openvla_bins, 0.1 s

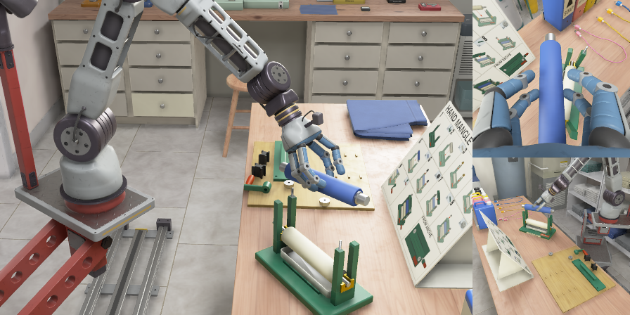R 202 46 1367, 51 86 -5, -71 38 -59, 50, tips 19 -33 146, 18 34 147, -18 27 147, -18 -28 147. Base. Camera 947, -1 -88 -47

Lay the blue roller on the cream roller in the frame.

124 138 120 129 137 136 103 128 128 128 128 128 128 128 128 128 128 128 128 128 128 128
